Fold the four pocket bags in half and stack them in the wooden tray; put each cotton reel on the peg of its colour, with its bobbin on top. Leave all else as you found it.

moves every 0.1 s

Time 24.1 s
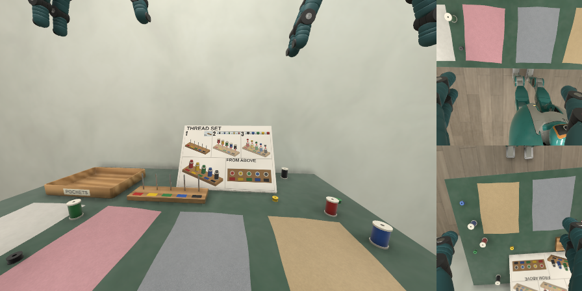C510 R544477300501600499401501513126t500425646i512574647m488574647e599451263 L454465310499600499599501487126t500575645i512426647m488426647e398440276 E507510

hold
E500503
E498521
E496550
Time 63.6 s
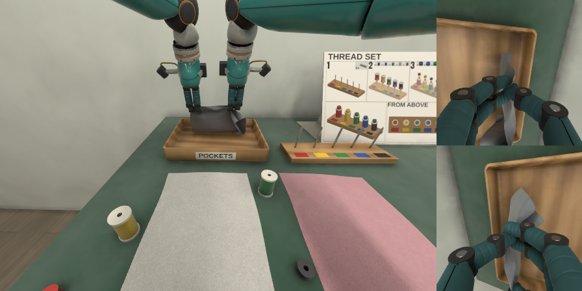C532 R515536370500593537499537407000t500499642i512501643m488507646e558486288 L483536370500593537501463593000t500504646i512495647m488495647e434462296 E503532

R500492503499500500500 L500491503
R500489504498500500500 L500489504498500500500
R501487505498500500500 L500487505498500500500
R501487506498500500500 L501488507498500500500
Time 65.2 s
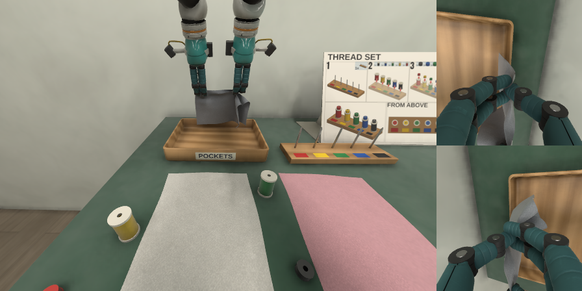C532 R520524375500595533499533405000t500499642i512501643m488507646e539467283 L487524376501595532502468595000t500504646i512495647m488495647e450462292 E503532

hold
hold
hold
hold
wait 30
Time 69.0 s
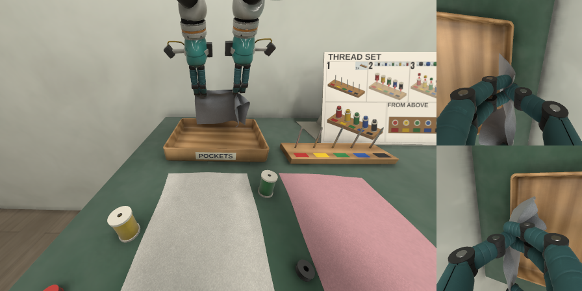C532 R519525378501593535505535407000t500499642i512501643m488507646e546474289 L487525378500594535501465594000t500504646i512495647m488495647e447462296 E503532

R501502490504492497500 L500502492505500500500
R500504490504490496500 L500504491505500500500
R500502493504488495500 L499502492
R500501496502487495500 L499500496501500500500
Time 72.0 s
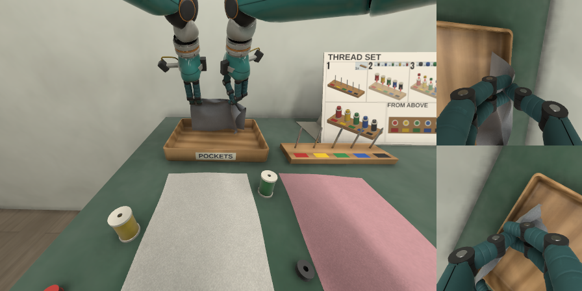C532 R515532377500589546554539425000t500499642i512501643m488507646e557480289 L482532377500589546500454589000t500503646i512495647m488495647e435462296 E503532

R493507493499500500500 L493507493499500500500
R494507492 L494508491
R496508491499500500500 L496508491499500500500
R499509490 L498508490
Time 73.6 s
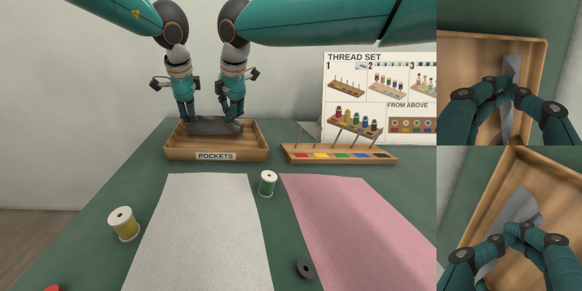C532 R512542366501590544554536424000t500499642i512501643m488507646e564486288 L479542366501590544500456590000t500503646i512495647m488495647e426463294 E503532

hold
R500500499 L500500500
R500501498 L500501499
R501504496500501501500 L500504496
R501506494 L500507493
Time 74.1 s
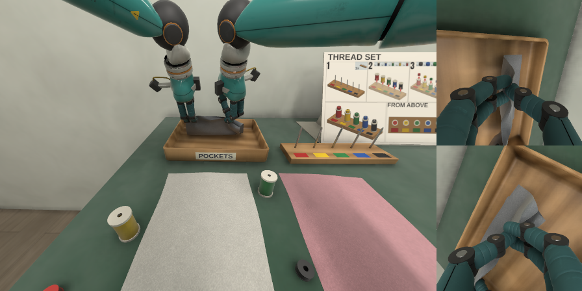C532 R512543365500590544553537424000t500499642i512501643m488507646e565487288 L479543365501590544500456590000t500503646i512495647m488495647e426463294 E503532

R500508492500501501500 L500508492
R501508491500502501500 L500508491
R501509491 L501508490
R500508491500501501500 L501508491
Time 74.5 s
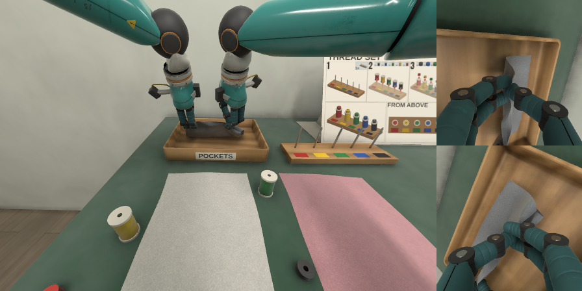C532 R512546361500590544551538423000t500499642i512501643m488507646e568490287 L479546361501590544500456590000t500503646i512495647m488495647e425464294 E503532

R500509491500502501500 L500509491
R501509491 L500509491
R501508491499502501500 L501509491
R501508491499503502500 L501509491499500500500
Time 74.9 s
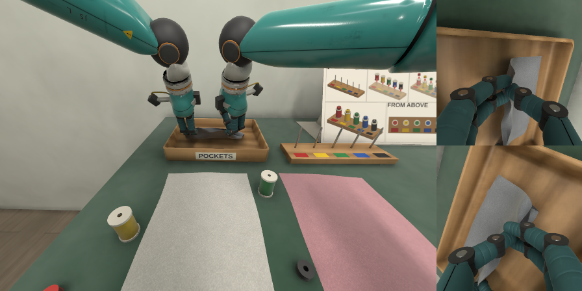C532 R512550357500590544549538421000t500499642i512501643m488507646e570492286 L480550358501590544500456590000t500503646i512495647m488495647e424465294 E503532

R501509492499504502500 L501509491
R501509492499504501500 L501509492499500500500e501500500
R501508492499503501500 L501508492
R501507493499502501500 L501506493
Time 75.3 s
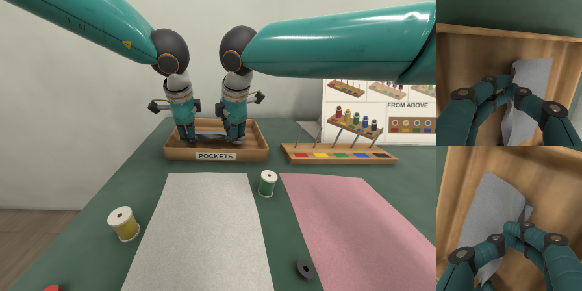C532 R512553354500590543543538418000t500499642i512501643m488507646e572495284 L480553354501590543500457590000t500503646i512495647m488495647e424466294 E503532

R501505496499502501500 L500505495
R500503498 L500503498499500500500
hold
hold
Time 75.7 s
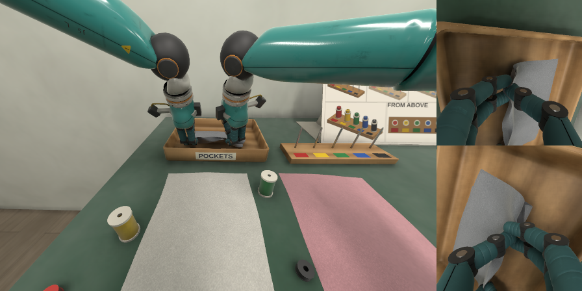C532 R513555353500591542541538417000t500499642i512501643m488507646e572496284 L480555353501591542500458591000t500503646i512495647m488495647e424467294 E503532

R500500499
hold
hold
hold
R500499500t500512493i500493496m500485493 L500499500t500479487i500517491m500518490
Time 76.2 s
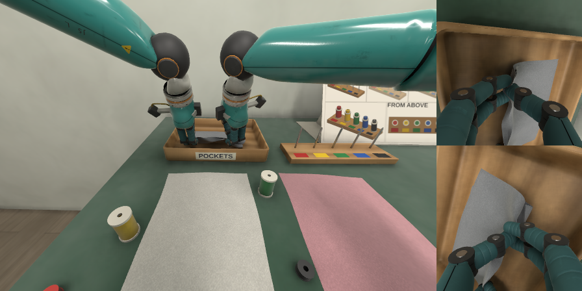C532 R513555352500591542542538417000t500499642i512501643m488507646e572496284 L480555353501591542500458591000t500503646i512495647m488495647e424467294 E503532

R500497500t500498499i500504500m500497497 L500497500t500496495i500503496m500504496
Rt500483503i500516503m500510500 Lt500513499i500489499m500489499
Rt500480504i500517503m500514501 Lt500518500i500485499m500485499
Rt500477504i500516503m500516501 Lt500520501i500483500m500483500
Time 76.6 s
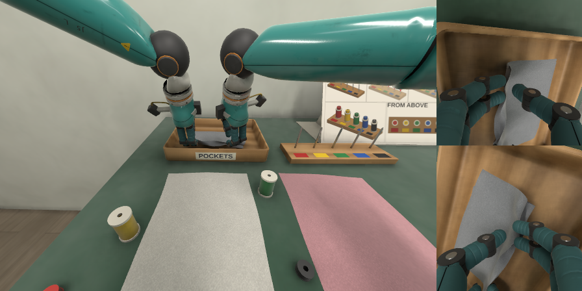C532 R513554352500591542542538417014t500484645i512515646m488516646e572496284 L480554353501591542500458591014t500516645i512485646m488485646e424466294 E503532

Rt500489502m500509501 Lt500511501i500490501m500490501
Rt500496500m500503500 Lt500504501i500496501m500496501
Rt500501500
Lt500499500i500501500m500501500
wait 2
R500499500 L500499499
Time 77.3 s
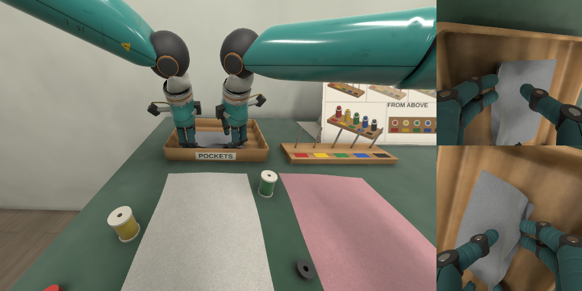C532 R513554352500591542542538417026t500478645i512521647m488522646e572496284 L480554353501591542500458591027t500522645i512479647m488479647e424466294 E503532

R500498499500501501500 L500498499
R500496497500502501500 L500496497
R500494495500503501500i500501500 L500494495
R500492493500504502500 L500492493
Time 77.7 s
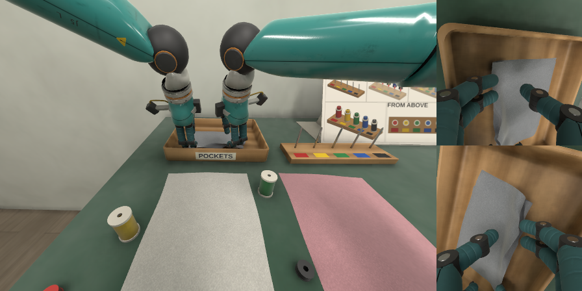C532 R512552351500591542538539416026t500478645i512521647m488522646e573496284 L480552351501591542500458591026t500522645i512479647m488479647e423465294 E503532

R501491491500504502500t500499500i500502500m500501500 L499491491t500501500i500499500m500499500
R501491489499504502500 L500490489499500500500
R500490488498505502500t500496500i500503500m500503500 L500489488t500504500i500496500m500496500
R500486488497506502500m500503500 L500485488497500501500i500497500
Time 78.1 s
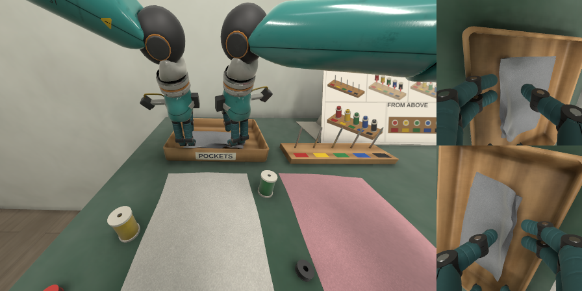C532 R513547342501591540530538413030t500476646i512523647m488523646e576494279 L480547342501591541501459591031t500524645i512477647m488477647e420461290 E503532

R500481488497508503500t500496500i500504500m500504500 L500481488496500501500t500504500i500496500m500496500
R500475489496509503500t500495500i500505500m500505500 L500475489495500500500t500505500i500496500m500495500
R500472489494510504500 L499473489494500500500i500496500
R499470489493511504500t500494500i500506500m500506500 L500470490494500500500t500506500i500494500m500494500
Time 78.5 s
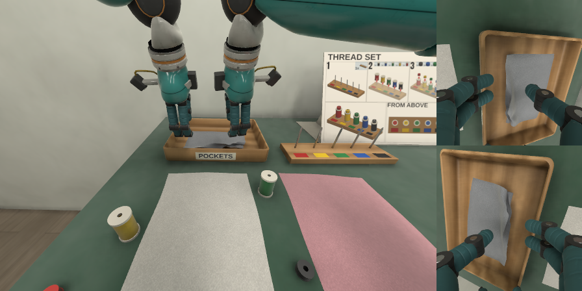C532 R513537341501594534516534407040t500471646i512528647m488528646e577492285 L480537341500594534500466594040t500529645i512472647m488472647e418455291 E503532

R500471489494511504500t500496500i500504500m500504500 L500470490494500500500t500503500i500496500m500496500e497480496
R500473490494510503500t500494500i500507500m500507500 L500472490494500500500t500506500i500493500m500493500
R500476492495509503500t500495500i500505500 L500476491495500500500t500505500
R499483495497506502500 L500484494497500500500
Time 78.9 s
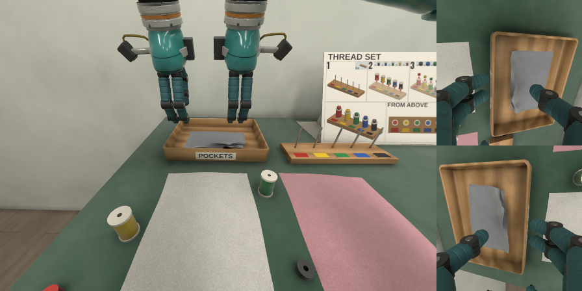C532 R513525333500596527500527404053t500465646i512534647m488534646e576486282 L480525333501596527501473596053t500535645i512466647m488465647e416447286 E503532

R500491497498503501500 L499491497498500500500
R500497499
R500499500
hold
hold
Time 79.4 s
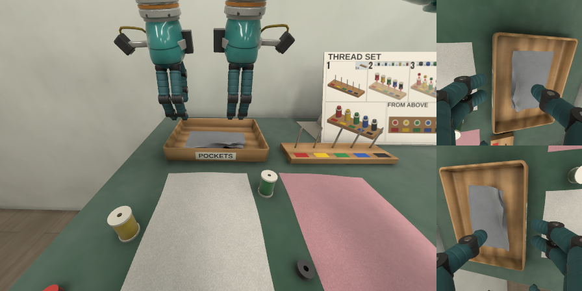C532 R513524336500597526500526403054t500463646i512535647m488535646e576486287 L480524337501597526500474597055t500536645i512465647m488465647e416447289 E503532

R500501498 L500501498
R501502494499501500500 L500502494499500500500m500501500
R502505485497500500500 L498505485497500501500
R503508476495500500500t500501500i500499500 L497508476495500500500t500499500i500501500
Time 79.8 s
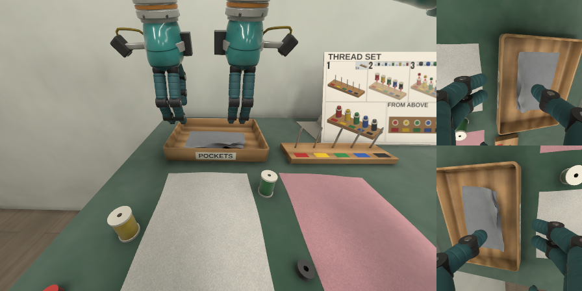C532 R513526332500597523500523403054t500463646i512535647m488535646e577487286 L479526332500597523501477597055t500536645i512465647m488465647e415447289 E503532

R503511468493500500500m500499500e513501496 L496511467493500500500
R504512462491499500500e516496497 L495512461491500500500
R504513459491499500500t500504500i500497500m500497500e516493497 L494513458491499500500t500496499i500503499m500504499
R504515458490500500500t500501500i500499500m500498500e515497496 L494514458491499500500t500499500i500501500m500501500
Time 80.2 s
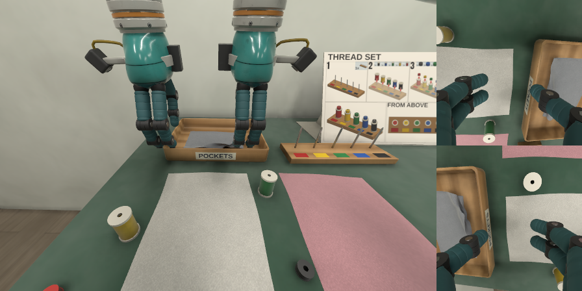C532 R515531315500599512500512401051t500466646i512534647m488534646e583487285 L477531315500599511500489599051t500534645i512466646m488467646e411448288 E503532

R505514459490500500500t500504500i500497500m500497500e512503495 L494513459491500500500t500496500i500503500m500503500
R504515459490499500500t500499500i500500499m500499500e511504495 L495515459491500500500t500501500i500500501m500499500
R503516462492499500500i500500499m500501500e510502496 L496517462492500500500
R502518467495500500500t500499500i500501500m500501500e508505496 L496518467494500500500i500499500m500499500
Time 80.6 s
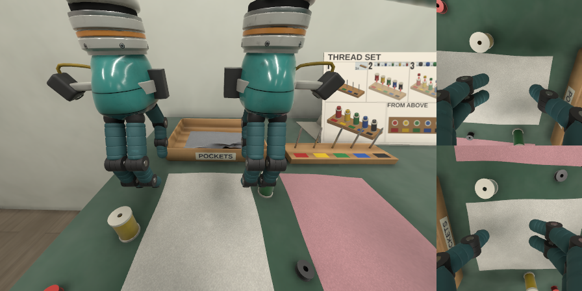C532 R516538298500600500501500400050t500466646i512533646m488533646e588488283 L476538298500600500500500600050t500534645i512467647m488467647e408450286 E503532

R501522474497500500500 L497522473
R499524480 L498524480
R499525487 L500525487
R500526493 L500526493e506513504
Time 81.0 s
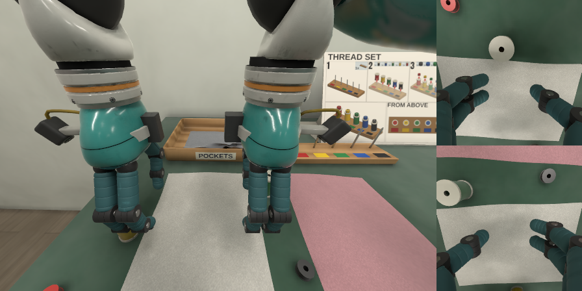C532 R516548290500600498501498400050t500466646i512534647m488533646e589494280 L475548290500600498500502600051t500535645i512467647m488466647e407456288 E503532

R500523497 L500524497
R500519500 L500518500
R500513501 L500512500
R500506500 L500506500
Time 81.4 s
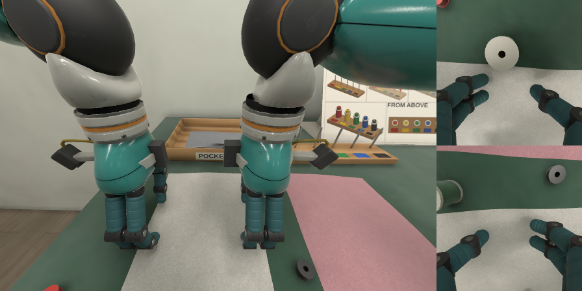C532 R516555290500600498501498400050t500466646i512534647m488533646e589498279 L475555290500600498500502600051t500535645i512467647m488466647e409461289 E503532

R500502500
L500501500
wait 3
R500501500 L500501500
R500503500 L500503500
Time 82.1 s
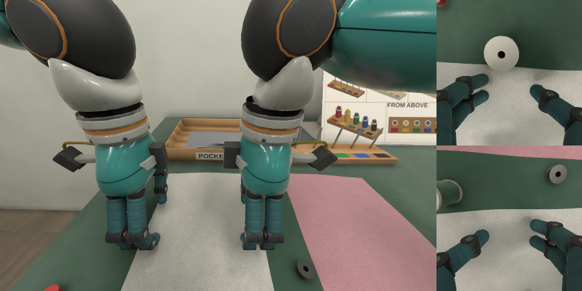C532 R516556290500600498501498400050t500466646i512534647m488533646e589498278 L475556290500600498500502600051t500535645i512467647m488466647e409461289 E503532

R500505500 L500505500
R500506500 L500506500
R500507500 L500507500
R500508500 L500508500
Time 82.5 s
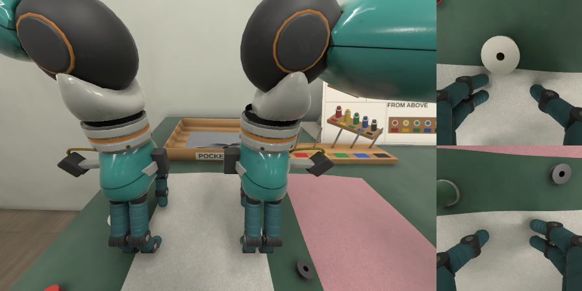C532 R516558290500600498501498400050t500466646i512534647m488533646e589499278 L475558290500600498500502600051t500535645i512467647m488466647e410463289 E503532

R500508500 L500508499
R500507500 L500506499
R499505500 L500505500
R499503500 L500503500
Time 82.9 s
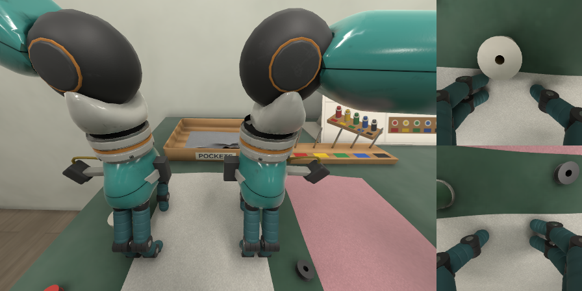C532 R516561290500600498501498400050t500466646i512534647m488533646e589501277 L475561290500600498500502600051t500535645i512466646m488466647e410465289 E503532

R500502500 Lt500500501
L500502500
Lt500497500i500502500m500502500
Rt500507499i500495499m500495499 Lt500495499i500504499m500505499
Rt500514497i500490498m500490498 Lt500487497i500510498m500510498
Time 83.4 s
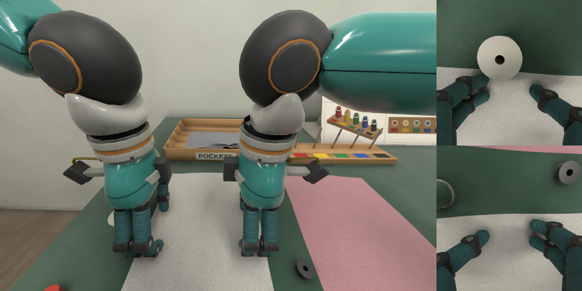C532 R516561290500600499501499400047t500468645i512532646m488531646e589501277 L475561290500600499500501600048t500533645i512468646m488469646e410465289 E503532

Rt500519495i500486497m500486497 Lt500481495i500515497m500515497
Rt500518495i500487497m500487497 Lt500480495i500516497m500515497
Rt500509498i500491499m500492499 Lt500487497m500511498
R500500500t500502501i500496501m500497501 Lt500495500i500506500
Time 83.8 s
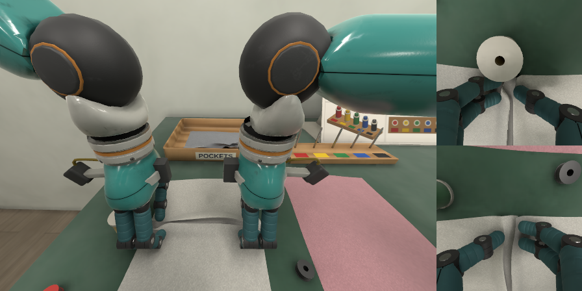C532 R516562290500600498501498400015t500486641i512518644m488518643e589501277 L475561290500600498500502600012t500513640i512484643m488484643e410466289 E503532

Rt500496503i500501502m500501502 Lt500503502i500499501m500499501
Rt500490503i500506502m500506502 Lt500511504i500493503m500493503
Rt500487503i500509502m500509502 Lt500515504i500489503m500489503
Rt500489503i500509502m500509502 Lt500512503i500490502m500490502
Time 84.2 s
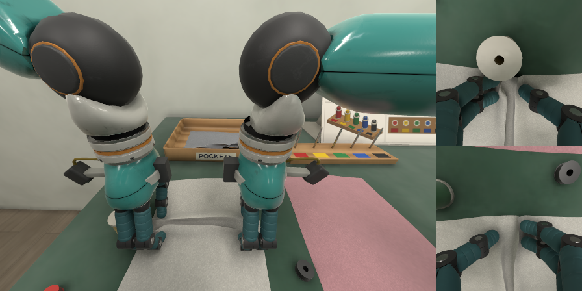C532 R516562290500600498501498400029t500477644i512522646m488523646e589501277 L475561290500600498500502600027t500522644i512479645m488478646e410466289 E503532

Rt500490502i500508501 Lt500510503i500491502m500491502
Rt500492502i500507501m500504501 Lt500508502i500492501m500494501
Rm500503500 Lt500508502i500494501m500495501
Rt500497501i500502501m500501500 Lt500503501i500498500m500499500
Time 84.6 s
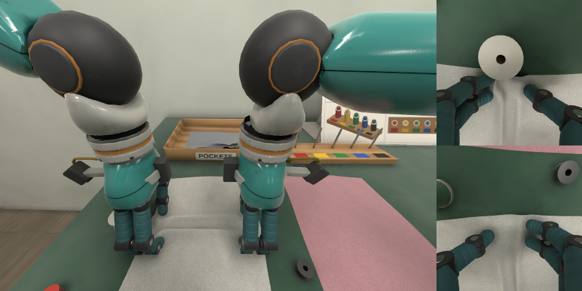C532 R516561290500600499501499400038t500473645i512529646m488528647e589501278 L475561290500600499500501600038t500527645i512472646m488472647e410465289 E503532

Rt500504499i500496499m500495499 Lt500497500i500504500m500504500
Rt500511497i500490498m500490498 Lt500490498i500510498m500509498
Rt500517494i500485496m500485496 Lt500484495i500514497m500514496
Rt500514496i500488497 Li500512497m500512497
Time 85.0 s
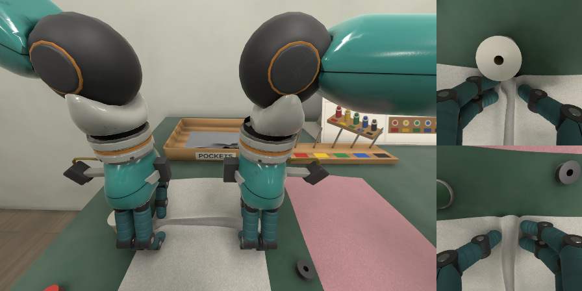C532 R516562290500600498501498400016t500485641i512519644m488517644e589501277 L475561290500600498500502600017t500516642i512481644m488482644e410465289 E503532

Rt500509497i500491498m500492498 Lt500491497
Rt500501502i500497501m500498501 Lt500499501i500503500m500502500
Rt500498503i500500502 Lt500503503i500500502m500499502
Rt500496503i500502502m500502502 Lt500504503i500498502m500498502
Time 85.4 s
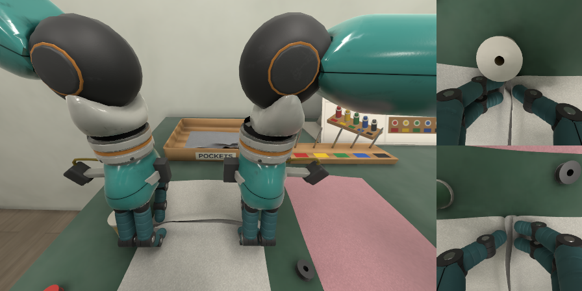C532 R516562290500600498501498400010t500487643i512515645m488514644e589501277 L475561290500600498500502600011t500513643i512485645m488485645e410466289 E503532

Rt500497502 Lt500504503
Rm500501501 Li500498501m500499501
Rt500498501i500502501m500501501 Li500498501m500499501
Rt500497501m500501501 Lt500503501m500499501
Rt500495501i500504501m500504501 Lt500505502i500497501m500497501
Rt500491502i500507501m500508501 Lt500509502i500493501m500494501
Rt500490502i500509501m500510501 Lt500511502i500492501m500492501
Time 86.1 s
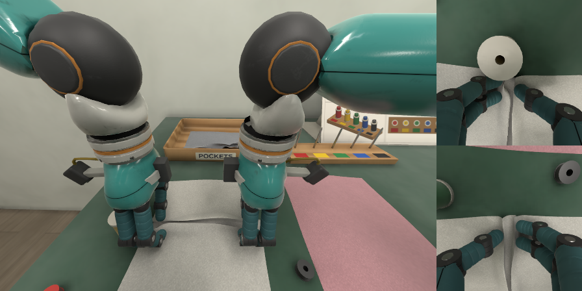C532 R516562290500600498501498400017t500483644i512517645m488516646e589501277 L475561290500600498500502600016t500515644i512483646m488483646e410465289 E503532

Rt500490502i500508501m500509501 Lt500511502i500492501m500492501
Rt500491501i500507501m500507500 Lt500511502i500493501m500493501
Rt500492501i500505501m500505500 Lt500510501m500495500
Rt500493501i500504501 Lt500509501i500496501m500496500
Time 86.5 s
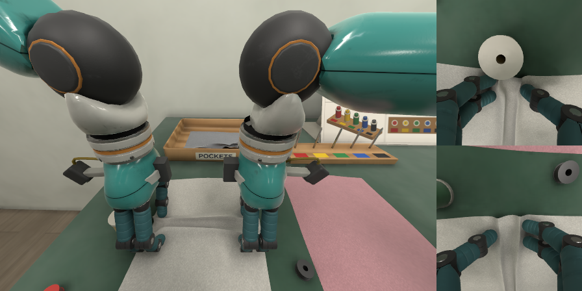C532 R516561290500600498501498400032t500475645i512524646m488525646e589501277 L475561290500600499500501600031t500523645i512476646m488476647e410465289 E503532

Rt500491501i500506501m500502500 Lt500511501i500494500m500494500
Ri500507501 Lm500497500
Rt500490501i500509501m500503500 Lt500511501i500491500m500497500
Rt500492501i500509501 Lt500510501
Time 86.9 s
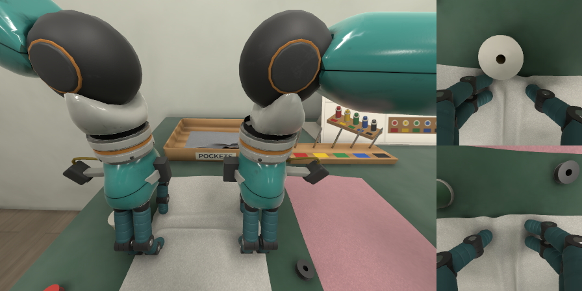C532 R516561290500600499501499400041t500469645i512528646m488528646e589501278 L475561290500600499500501600042t500530645i512471646m488471647e410465289 E503532

Rt500491501i500511500m500504500 Lt500512501i500492500m500497500
Rt500492501m500503500 Lm500497500
Rt500490500i500511500m500505500 Lt500511500i500494500m500495500
Ri500506500 Li500499500
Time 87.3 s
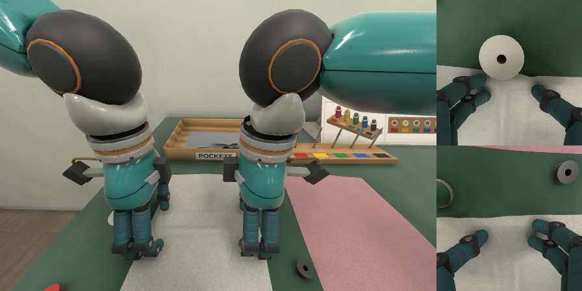C532 R516561290500600499501499400054t500464645i512538646m488532646e589501278 L475561290500600499500501600055t500537645i512463646m488468647e410465290 E503532

Ri500499500 Li500502500
Rt500499500i500499500m500498500 Lt500497500i500503500m500504500
Rt500511499i500492500m500492499 Lt500486499i500509499m500510499
Rt500522496i500485498m500485497 Lt500477496i500515498m500516497
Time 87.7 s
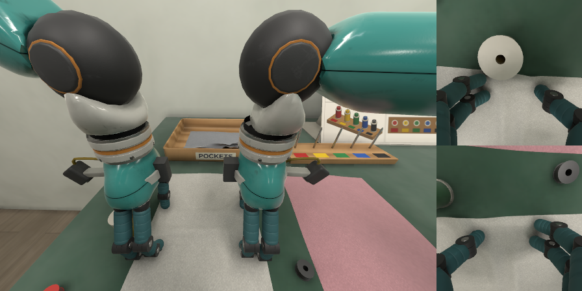C532 R516561290500600499501499400056t500461645i512538646m488532646e589501278 L475561290500600499500501600054t500538645i512465646m488470646e410465289 E503532

Rt500527493i500480496m500481495 Lt500475495i500517497m500517496
Rt500519495i500484497m500486497 Lt500485497m500511497
Rt500507499i500491499m500492499 Lt500495500i500507500m500506500
Rt500499503i500498501m500498502 Lt500501502
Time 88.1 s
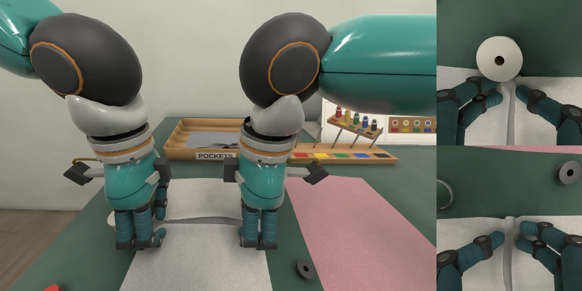C532 R516562290500600498501498400013t500486640i512520643m488514643e589501277 L475561290500600498500502600016t500516641i512481644m488485643e410466289 E503532

Li500500502m500501502
Rt500497503i500501502m500500502 Lt500502502
Rt500497502m500500501 Lt500502502m500500501
Ri500501501m500501501 Lt500502502i500499501
Rt500498501i500501501 Lm500499501
Rt500497501i500503501m500502501 Lt500504501i500497501m500497501
R500500500t500490502i500508502m500510502 L500500500t500511501i500491501m500490501
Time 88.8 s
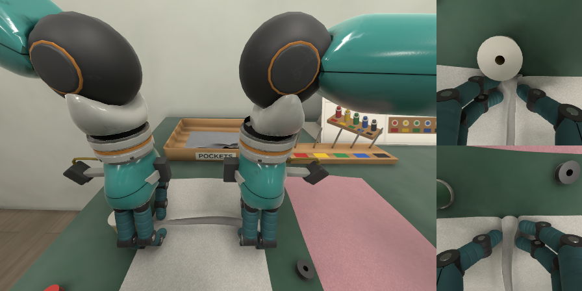C532 R516562290500600498501498400018t500482644i512520645m488515645e589501277 L475561290500600498500502600018t500518644i512481646m488485646e410465289 E503532

Rt500483502i500514501m500518501 Lt500517502i500485501m500481501
R500500500t500482502i500515501m500520501 Lt500517502i500484501m500480501
Rt500484500i500514500m500517499 Lt500515501i500487500m500486500
Rt500487500i500508500m500509500 Lt500513500i500494500
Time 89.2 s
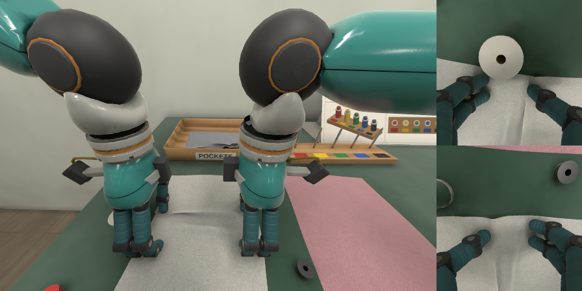C532 R516561290500600498501498400051t500466646i512534647m488534647e589501278 L475561289500600499500501600050t500533645i512466647m488466647e410465289 E503532

Rt500491500i500503500m500503500 Lt500511500
Rt500494500 Lt500508500
Rt500498500i500499500
Rt500507500i500496500m500496500 Lt500502500i500501500m500501500
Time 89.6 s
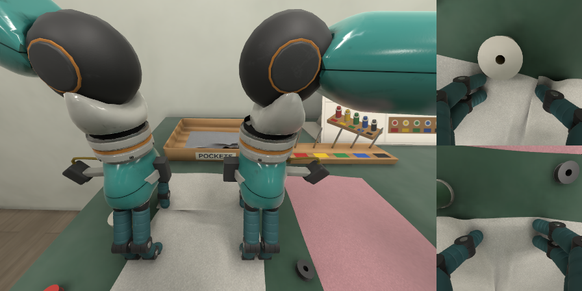C532 R516561290500600498501498400061t500458645i512537646m488537647e589501277 L475561290500600499500501600061t500542645i512464647m488464647e410465289 E503532

Rt500515499i500491499m500491499 Lt500494500i500504500m500504500
Rt500520497i500487498m500487498 Lt500487499i500508499m500509499
Rt500515497 Lt500482497i500512498m500512498
Rt500492501i500507501m500506501 Lt500486498
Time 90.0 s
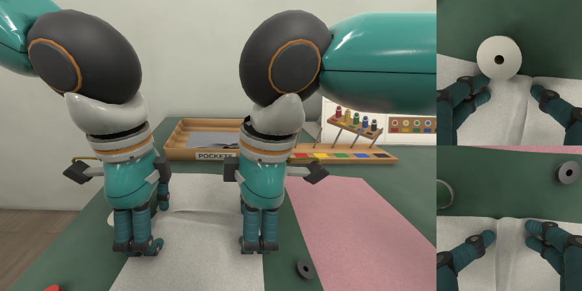C532 R516561290500600498501498400033t500476643i512526645m488526645e589501277 L475561290500600499500501600044t500532644i512470646m488471646e410465289 E503532

Rm500510501 Lt500491499i500508499m500508499
Lt500511502i500490501m500489501
Rt500493501i500506501 Li500488502
Rt500495500i500504500
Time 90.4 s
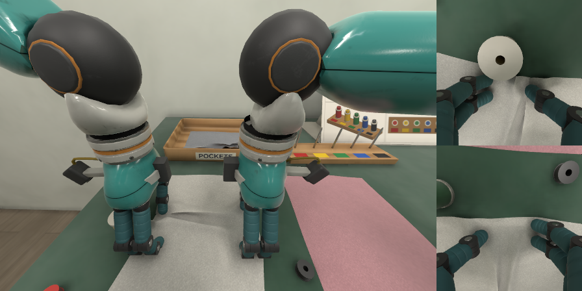C532 R516561290500600498501498400054t500464645i512535647m488535646e589501277 L475561289500600498500502600045t500531644i512469646m488469646e410465289 E503532

Lt500509502
Rt500497500i500503500 Lt500507501
Li500498500
Li500499500
hold
Lm500500501
Rt500499500
hold
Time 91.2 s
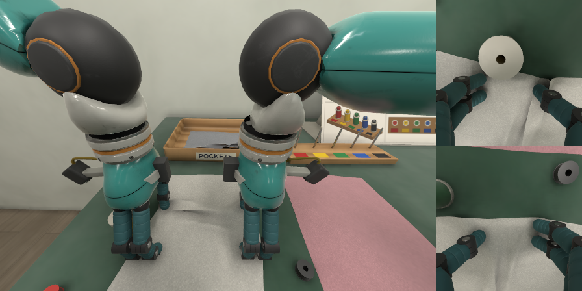C532 R516561290500600498501498400058t500462645i512537647m488536646e589501277 L475561290500600499500501600058t500538645i512464647m488463647e410465289 E503532

Rt500499501i500501500 L500501501501499500500
L500501500502499500500
Rt500499501 L499500499504500501500
Ri500499500 L499499499507500501500t500498500
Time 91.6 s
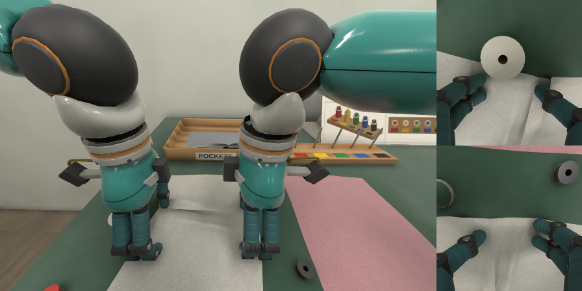C532 R516561290500600499501499400058t500462646i512538647m488536646e589501277 L475561289500600503499497600060t500541646i512463647m488463647e410465289 E503532

L500499499509500500500t500497500
Rt500499500 L500499499509500500500
L500500498507500500500e502500501
L500501496505500500500
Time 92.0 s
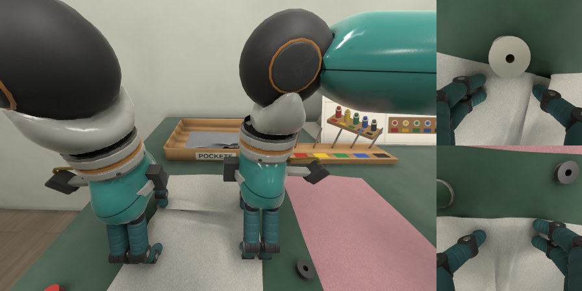C532 R516561290500600499501499400057t500462646i512537647m488536646e589501277 L475560289500599514499486599057t500538646i512464647m488464647e411465290 E503532

Rt500500499 L500501494m500500499
Rt500499500 L499502492
Rt500499500 L499502491
Rt500500501 L500501491
